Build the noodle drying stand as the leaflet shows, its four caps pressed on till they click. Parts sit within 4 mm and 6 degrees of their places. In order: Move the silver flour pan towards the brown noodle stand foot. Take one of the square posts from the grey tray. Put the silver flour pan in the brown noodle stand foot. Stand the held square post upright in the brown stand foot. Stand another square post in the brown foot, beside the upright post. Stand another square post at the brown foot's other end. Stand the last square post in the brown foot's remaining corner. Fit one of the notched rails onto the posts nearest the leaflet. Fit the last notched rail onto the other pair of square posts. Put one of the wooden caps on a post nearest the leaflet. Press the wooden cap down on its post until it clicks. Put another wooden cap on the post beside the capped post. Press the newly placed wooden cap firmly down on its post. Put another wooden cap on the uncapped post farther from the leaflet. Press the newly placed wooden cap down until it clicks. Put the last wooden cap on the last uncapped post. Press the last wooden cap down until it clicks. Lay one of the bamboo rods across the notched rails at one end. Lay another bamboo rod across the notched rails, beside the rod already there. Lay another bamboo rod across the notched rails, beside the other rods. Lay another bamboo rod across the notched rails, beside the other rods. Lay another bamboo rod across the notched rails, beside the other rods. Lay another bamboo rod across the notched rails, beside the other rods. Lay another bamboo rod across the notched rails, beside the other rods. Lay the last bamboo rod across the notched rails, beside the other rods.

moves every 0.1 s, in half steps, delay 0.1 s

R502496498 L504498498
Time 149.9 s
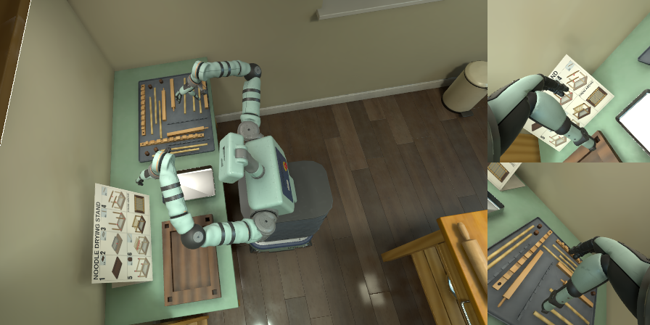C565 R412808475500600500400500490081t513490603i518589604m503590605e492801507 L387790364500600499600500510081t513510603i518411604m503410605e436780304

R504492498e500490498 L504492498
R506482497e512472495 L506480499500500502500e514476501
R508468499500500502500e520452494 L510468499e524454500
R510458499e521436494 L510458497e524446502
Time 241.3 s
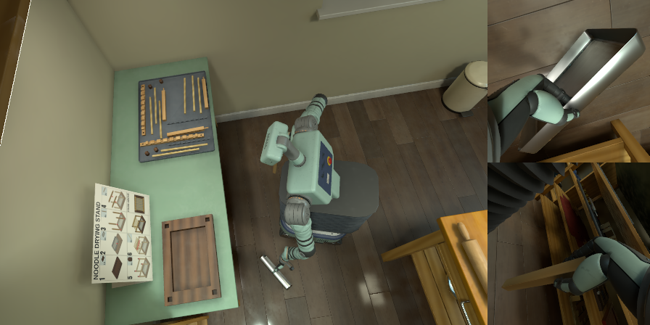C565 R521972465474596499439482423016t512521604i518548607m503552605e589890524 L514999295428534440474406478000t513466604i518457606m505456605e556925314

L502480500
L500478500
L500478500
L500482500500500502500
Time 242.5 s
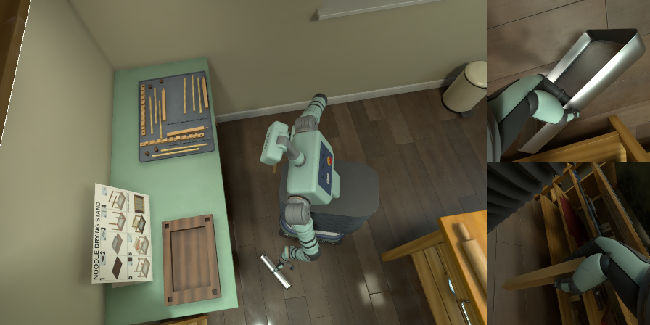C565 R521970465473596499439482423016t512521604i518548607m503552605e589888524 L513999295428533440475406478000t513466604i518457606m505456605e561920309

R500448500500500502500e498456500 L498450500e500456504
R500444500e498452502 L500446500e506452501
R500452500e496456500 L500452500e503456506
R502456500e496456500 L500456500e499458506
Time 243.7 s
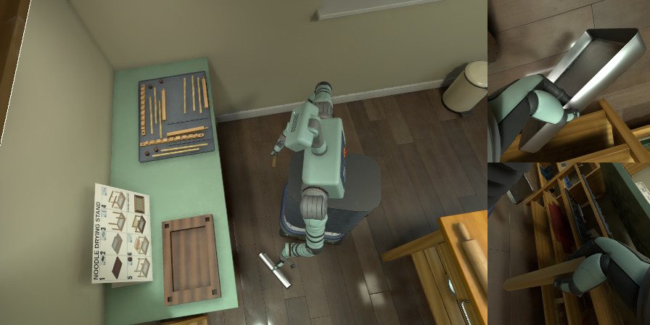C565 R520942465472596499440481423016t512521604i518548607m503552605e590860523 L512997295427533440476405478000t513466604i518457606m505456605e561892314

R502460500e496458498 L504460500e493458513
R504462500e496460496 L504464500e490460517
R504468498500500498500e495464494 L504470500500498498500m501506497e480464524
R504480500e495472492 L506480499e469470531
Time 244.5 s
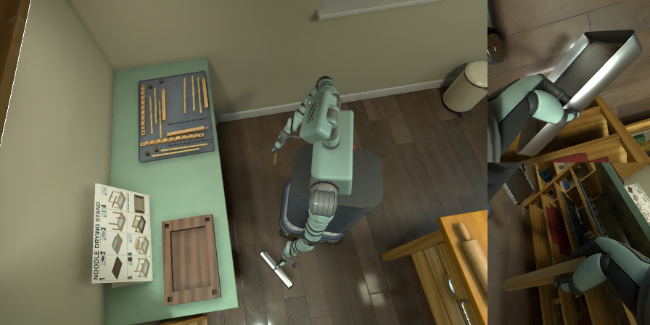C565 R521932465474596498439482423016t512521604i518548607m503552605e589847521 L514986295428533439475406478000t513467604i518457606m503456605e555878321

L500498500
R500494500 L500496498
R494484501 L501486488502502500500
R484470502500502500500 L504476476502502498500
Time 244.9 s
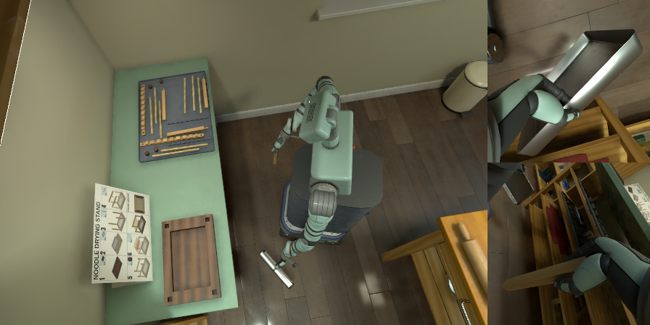C565 R521931465474596499439482423016t512521604i518548607m503552605e589847521 L514986295428533439475406478000t513467604i518457606m503456605e555879321

R478460504 L501466468
R476454504500502500500 L499458466500502500500
R470448505500504500500 L496454462500504502500
R466442505 L496450460500504502500t502481492
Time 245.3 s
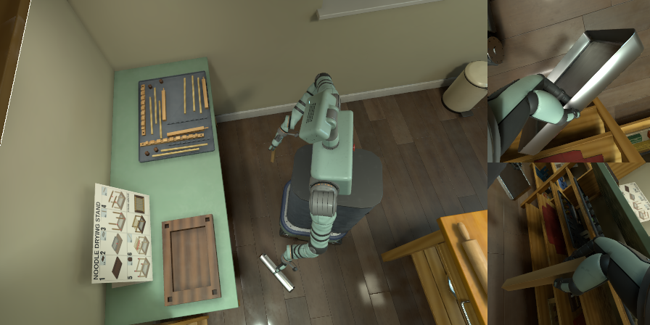C565 R516924465474596499438482424016t512521604i518548607m503552605e586843524 L514980288428535440473406478000t513467604i518457606m503456605e564875309

R464436506500504500500 L498446458500504502500
R463434508500504500500 L496442458500504500500
R461430508500504502500 L496440458500504500500
R459428508498504502500 L496438458500504502500
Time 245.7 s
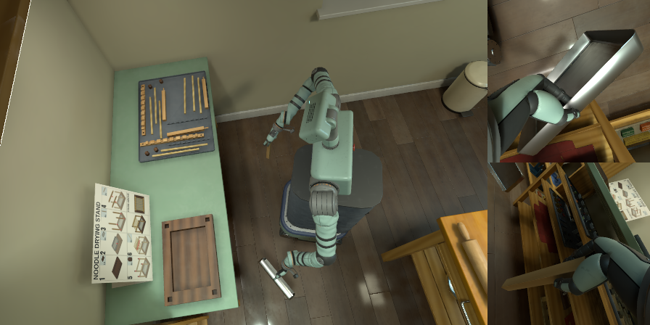C565 R508911467474597500436483425016t512521604i518548607m503552605e580836528 L513969280426535442473406478000t513467604i518457606m503456605e569866296

R459428508498504500500 L494436460500504502500
R459426508500506500500 L492436463500504502500
R457424508500506500500 L492436465498506502500
R456424506500504500500 L495434468
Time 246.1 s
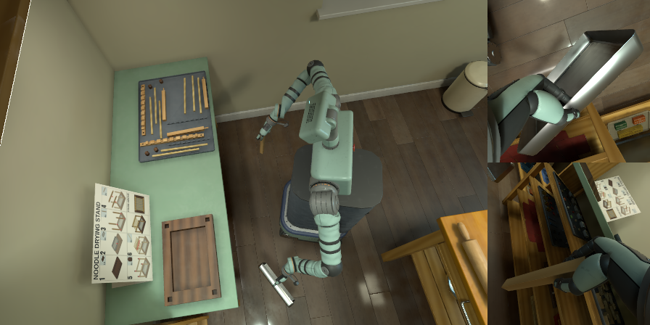C565 R499895469474596501433482428016t512521604i518548607m503552605e573826532 L512955271425535444472406478000t513467604i518457606m503456605e572855284

R459426508500504500500 L495436472500504500500
R459428508500504502500 L494438477500504500500
R461430508498504502500 L492440479500504502500
R463434508498504500500 L494442480500504502500
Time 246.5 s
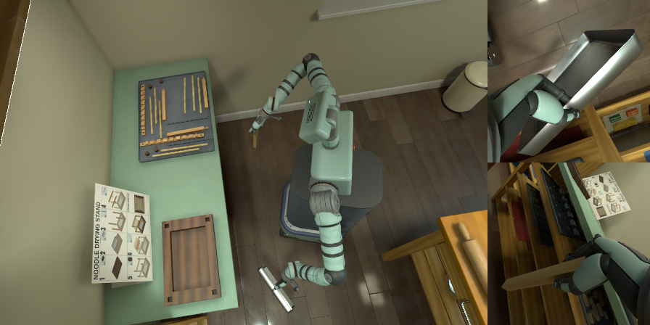C565 R489879471474596502430483430016t512521604i518548607m503552605e566815533 L510942265423535447472406480000t513467604i518457606m503456605e572842275

R465436508500504500500 L494444484
R467440507500504500500 L495448488500502500500
R471448507500504502500 L495454492500504500500t501481492m501507496
R475452507 L495458494
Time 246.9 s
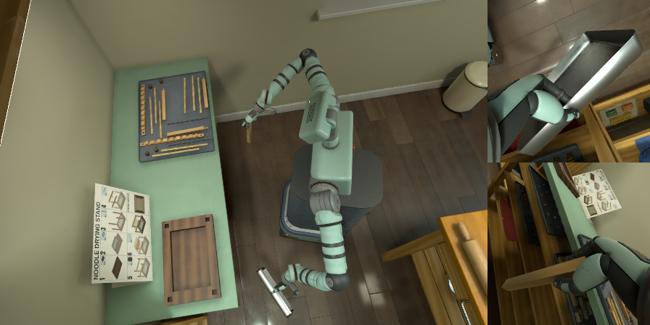C565 R480866472474597502428482433016t512521604i518548607m503552605e562807533 L509930261422535449471406480000t513467604i518457606m503456605e570830269

R479458506500502500500 L496464496
R482466504500502500500 L496470496498502502500
R492480501 L500482498
hold
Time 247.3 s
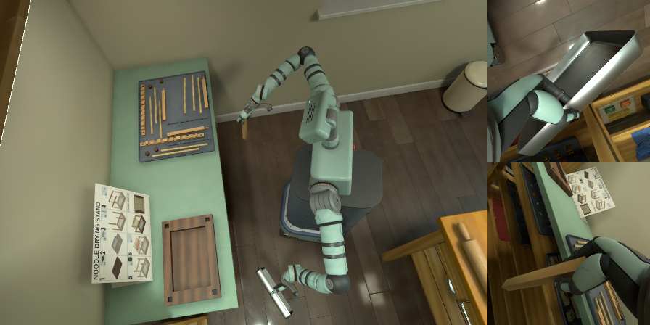C565 R475857473474597503427483434016t512521604i518548607m503552605e559804533 L508923260421534450471406481000t512467604i518457606m502456605e569823267

R502496502 L502496500500500500500
hold
hold
hold
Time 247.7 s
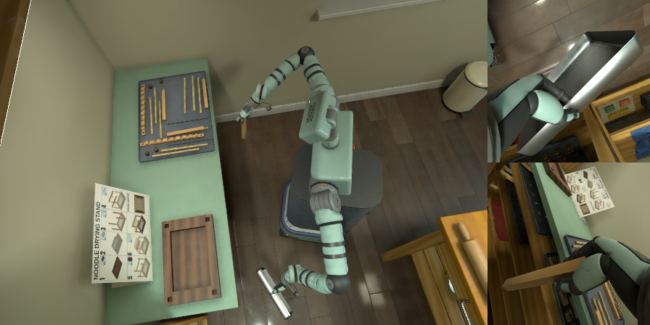C565 R475857473474596503427482434016t512521604i518548607m503552605e559804533 L508922260420534450471406481000t512467604i518457606m502456605e569823267

hold
R504496502
R504496504
hold
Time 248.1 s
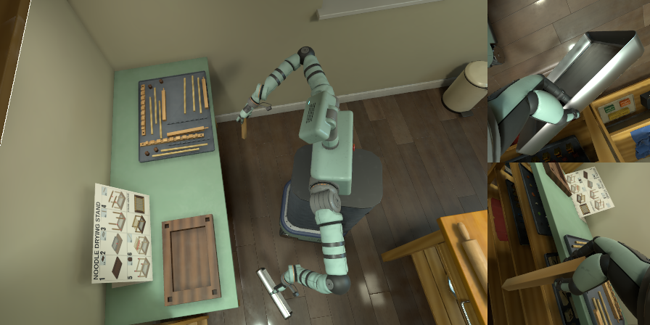C565 R475857473474596503427482434016t512521604i518548607m503552605e559803533 L507922260420534450471406481000t512467604i518457606m502456605e569823267

hold
hold
R502494500 L500492502
R504484500e502498500 L500484502e504490500
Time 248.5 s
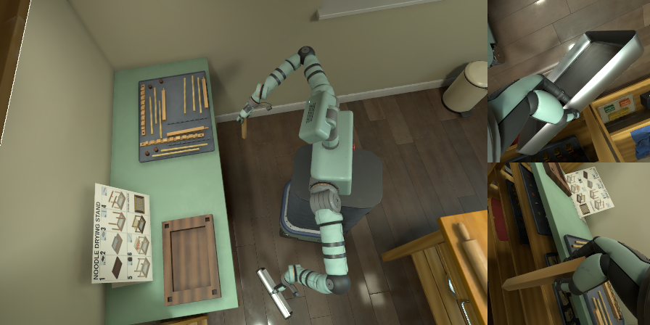C565 R475857474474596503427482434016t512521604i518548607m503552605e559803533 L508922260420534450471406481000t512467604i518457606m502456605e569823267

R504472502e506488497 L500474500e504480500
R504460502500500502500e506476495 L502462500500500502500e502468498
R504454502e506468495 L502454502e500460496
R504448500e504466496 L502448502e495452494
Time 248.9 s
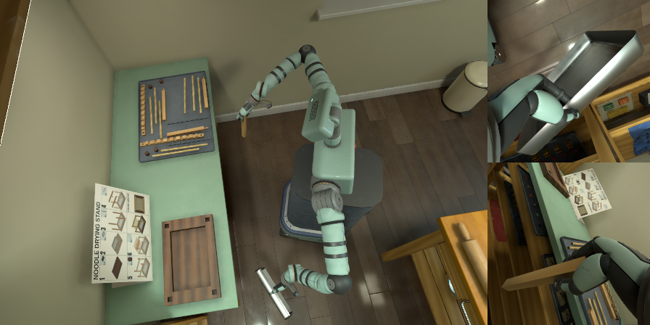C565 R475851474473596503427482434016t512521604i518548607m503552605e561800532 L507917260420534450472406481000t512467604i518457606m502456605e570818266

R500452500e503466494 L500450500e498454496
R500456500e503466494 L500456500e500460498
R502454500e503464494 L502454500e502458498
R504454502e504464496 L502454500e502458498
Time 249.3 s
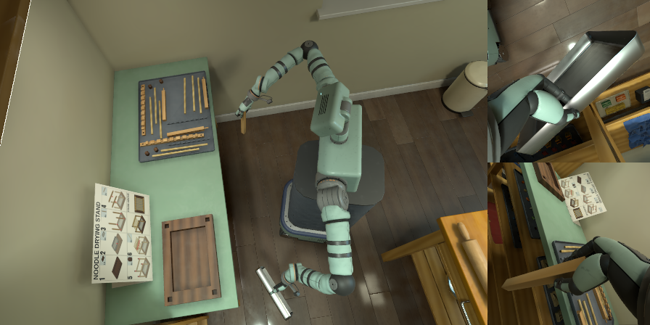C565 R475840473473596503427482434016t512521604i518548607m503552605e562792531 L507907260420534450472406481000t512467604i518457606m502456605e570808266

R504462502e504470496 L502462502e502466500
R500464502e503468494 L502460502e500466500
R500458502e503464494 L502456502e502460500
R502454500e503460494 L502452500e502456498
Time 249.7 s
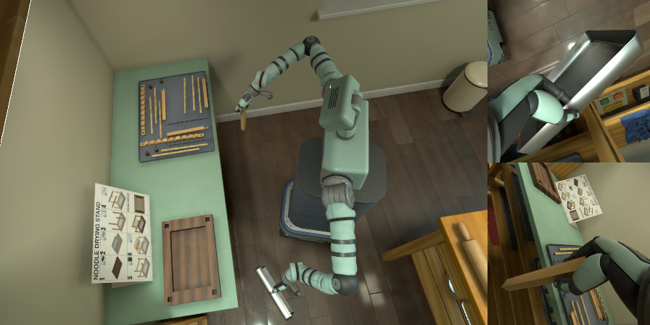C565 R475832474473596503427482434016t512521604i518548607m503552605e563784530 L507898260420534450472406481000t512467604i518457606m502456605e571800265

R504454500e504460496 L502452500e500456498
R502458502e502464496 L502456500e500460498
R502462502e502470496 L502462502e500464500
R502462500e502468496 L502462502e500464500
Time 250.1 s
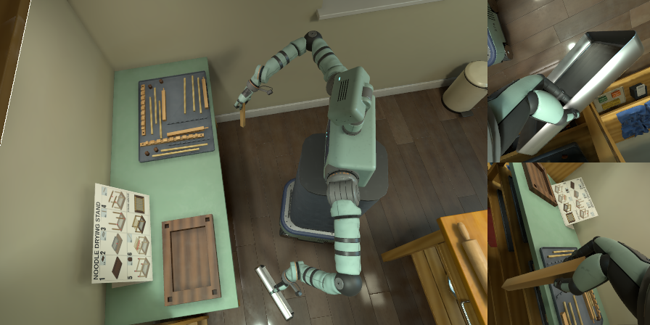C565 R475822474473596503427482434016t512521604i518548607m503552605e563775529 L507888260420534450472406481000t512467604i518457606m502456605e571791265

R502464502e502466496 L502460502e500464500
R502462502e502466496 L502460500e500464500
R502458502e502464496 L504458500e500460500
R502460502e502464496 L504458502500500498500e500460500
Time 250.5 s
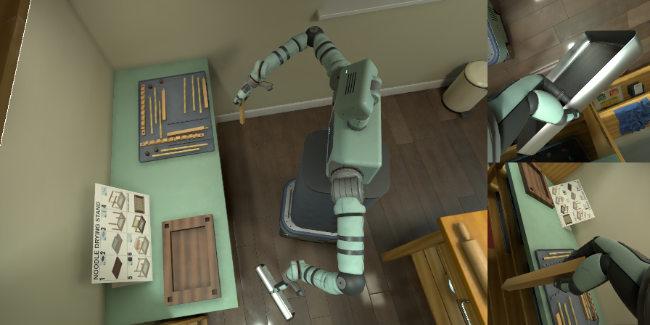C565 R475814474473596503427482434016t512521604i518548607m503552605e564768528 L507880260420534450472406481000t512467604i518457606m502456605e571783265

R502466502e500468496 L502462502e498466502
R502476500e500474496 L502472502e498474502
R502486500500500498500e500486496 L502484500e496484502
hold
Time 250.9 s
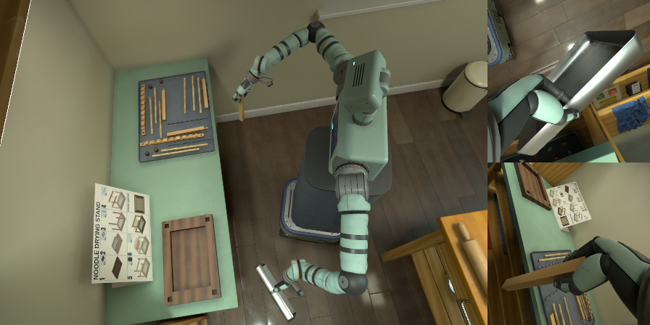C565 R475808473473596503427482434016t512521604i518548607m503552605e564761527 L507873260420534450471406481000t512467604i518457606m502456605e571775265

hold
hold
hold
hold
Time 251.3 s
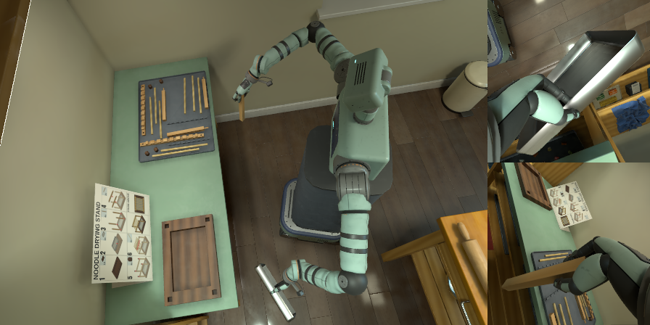C565 R475808474474597503427483434016t512521604i518548607m503552605e564761527 L507873260420534450471406481000t512467604i518457606m502456605e570775266

L504476504500498500500
L507456507500496500500
L507448507500494500500
L505444510500492500500
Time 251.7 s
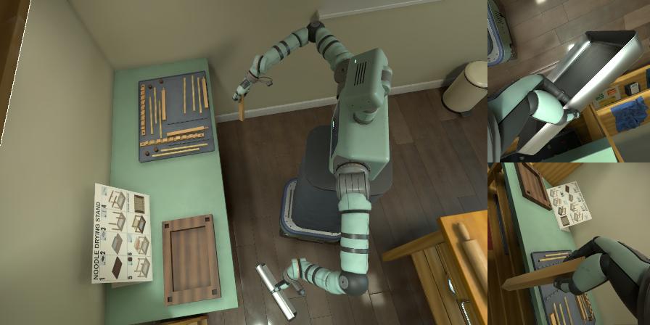C565 R475807473474597503427483434016t512521604i518548607m503552605e564761527 L508869261421535449471406481000t512467604i518457606m502456605e570771264

L505440512500490500500
L503436512500486502500
L503434512500484502500
L501432514500482500500
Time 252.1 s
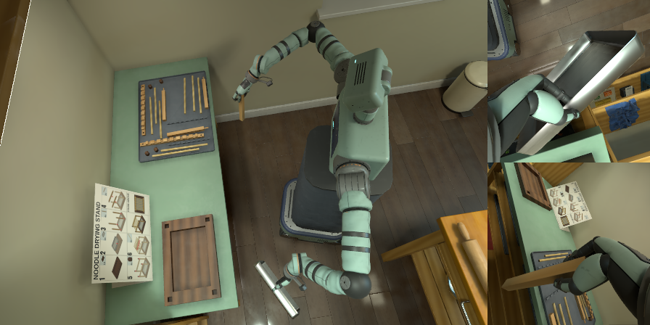C565 R475807474474597503427483434016t512521604i518548607m503552605e564761527 L509857263426535443473406478000t512467604i518457606m502456605e569760263

L499430514500480500500
L499430514498478500500
L498430516498474500500
L496432517500472500500
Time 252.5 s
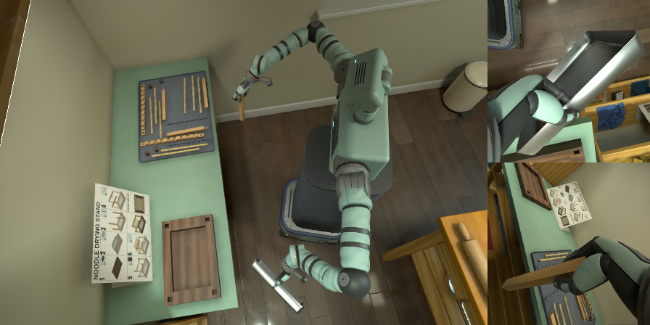C565 R475807473474597503427483434016t512521604i518548607m503552605e564760527 L509842265435535432477406475000t512467604i518457606m502456605e564747263

L494434517500472500500
L492436517500470502500
L490440517500466502500
L488444517500466500500
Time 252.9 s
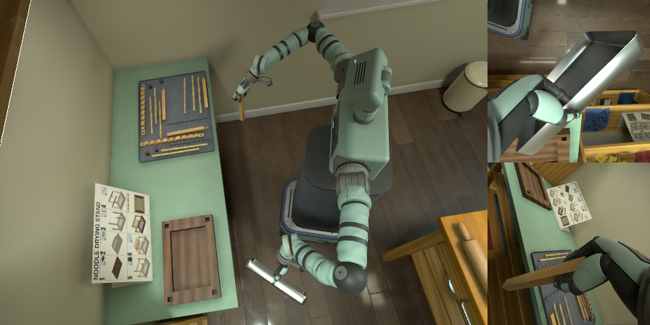C565 R475807474474597503427483434016t512521604i518548607m503552605e564760527 L508828269451535420483406470000t512467604i518457606m502456605e559737265

L486448518500466500500
L483452516500464500500
L481456516500464500500
L482462518500462500500t500481492
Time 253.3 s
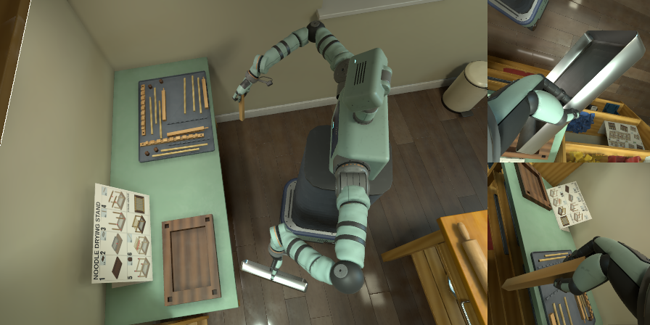C565 R475807474474597503427483434016t512521604i518548607m503552605e564760527 L506817272474535410491406466000t512467604i518457606m502456605e557738266

L480468516498462500500
L477472514498464500500
L479476514500464500500
L479480514500464500500
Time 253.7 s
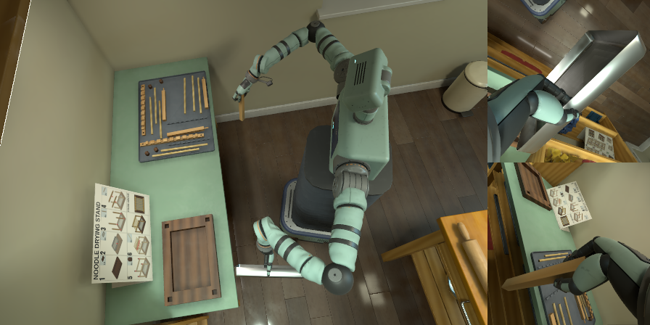C565 R475807473474597503427483434016t512521604i518548607m503552605e564760527 L502811276500535406501406465000t511467604i518457606m502456605e552749266

L477484514498464500500
L477488512498466502500
L477492512500468502500
L477496512500470500500
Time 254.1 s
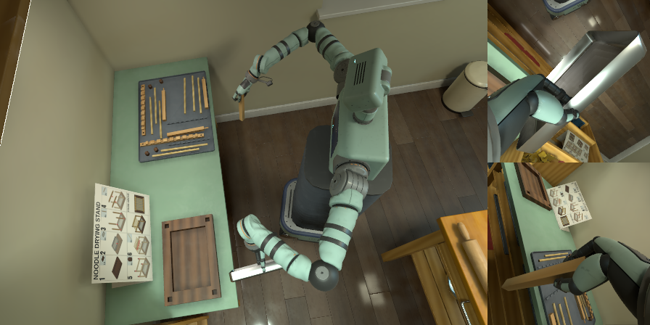C565 R475807474474597503427483434016t512521604i518548607m503552605e564760527 L497808278526534410510406467000t511467604i518457606m502456605e543754268

L479498510500472500500
L479498510500474502500
L481500508500476502500
L483502508500478500500
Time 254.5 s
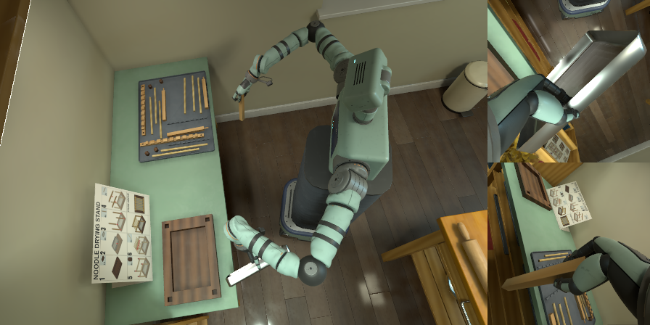C565 R475807474474597503427483434016t512521604i518548607m503552605e564760527 L492808281546535418517406470000t511467604i518457606m502456605e535756272

L486502505500480500500
L488500505500484502500
L494498505500492502500
hold
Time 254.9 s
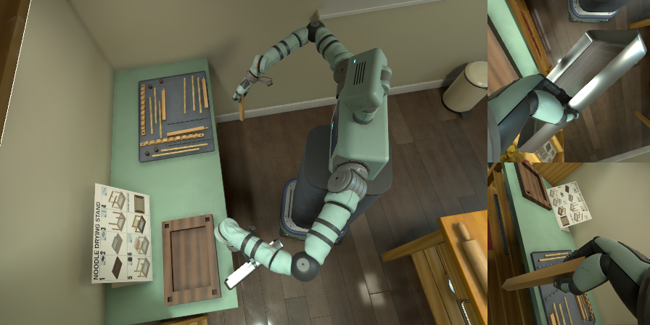C565 R475807474474597503427483434016t512521604i518548607m503552605e564760527 L489809283558535426522406473000t511467604i518457606m502456605e530757275

hold
L504496500500500500500
hold
Lt502481492 B503500500
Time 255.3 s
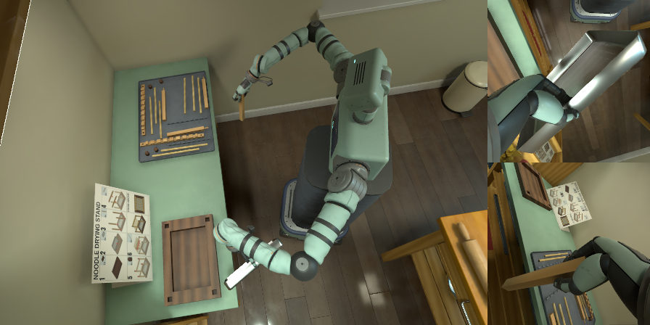C565 R475807474474597503427483434016t512521604i518548607m503552605e564760527 L489809283559535427522406473000t511467604i518457606m502456605e530757275

B511502500
B523506500
B535509500
B545510501
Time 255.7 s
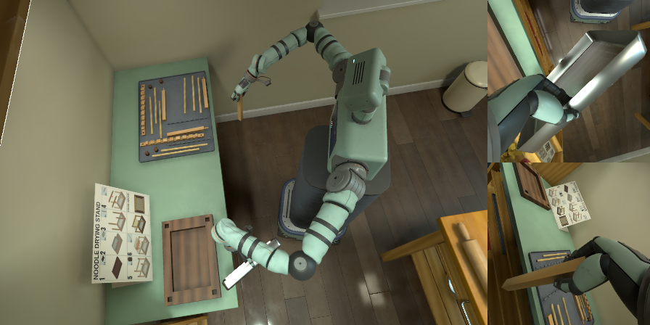C565 R472806474473596503427482434016t512521604i518548607m503552605e559760526 L485808283558535427523406473000t512467604i518457606m502456605e524758275

B552512501
B556513501
B557513501
B556513501
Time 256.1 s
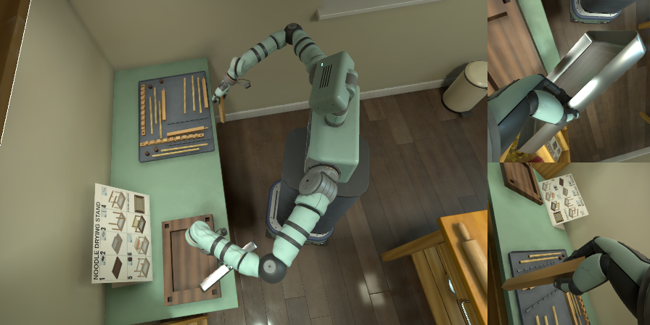C565 R446807471474597503427483434016t512521604i518548607m503552605e536760525 L460810281559535427522406473000t512467604i518457606m502456605e502758274

B552512500
B544510500
B535508501
B524506501
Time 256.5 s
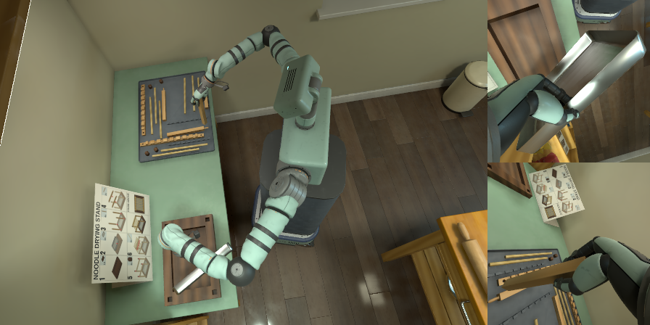C565 R423808470474597503427483434016t512521604i518548607m503552605e513760524 L437810279559535427522406473000t512467604i518457606m502456605e479757272

L510492503 B512503500
hold
hold
hold
